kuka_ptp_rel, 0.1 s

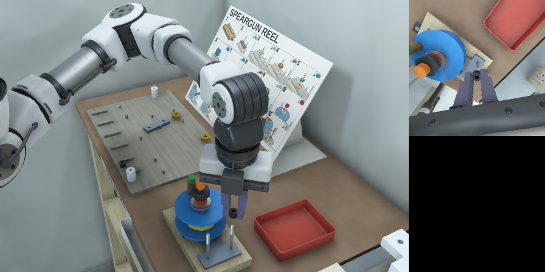R joints -20 104 81 119 74 91 42, 550 -272 980, 1 0 -100, 62 -79 0, 14. Torso joints 614. Base. Camera 191 -638 1503, 51 64 -58, 78 -62 0

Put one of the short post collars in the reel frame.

PTP_REL {A1 0.53, A2 -0.22, A3 0.56, A4 0.42, A5 0.47, A6 -0.46, A7 -0.79}
GRIP(0.1)
